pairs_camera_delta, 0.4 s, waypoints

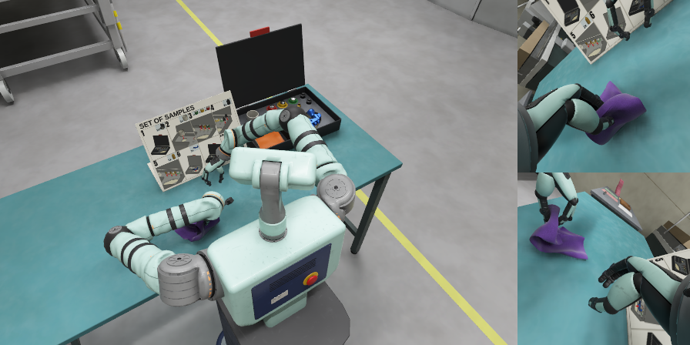R -176 38 1443, 5 78 62, -96 21 -18, 30, tips 12 18 104, 17 61 105, 4 60 105. L -199 184 1325, 11 70 71, 77 38 -50, 0, tips 13 -33 103, 18 -46 105, 3 -47 105. Base. Camera 1180, 0 -66 -75

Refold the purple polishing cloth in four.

R: position x=+0 y=+0 z=+0 thumb thumb_x=+0 thumb_y=+0 thumb_z=+0 index index_x=+0 index_y=+0 index_z=+0 middle middle_x=+0 middle_y=+0 middle_z=+0 | L: position x=-31 y=-2 z=+24 rotation rx=+1.8 ry=-7.5 rz=-5.3 grip=-1 thumb thumb_x=+2 thumb_y=-15 thumb_z=-6 index index_x=-1 index_y=+10 index_z=-4 middle middle_x=+1 middle_y=+5 middle_z=-3 | base forward=+0 left=+0 turn_left=+0.0
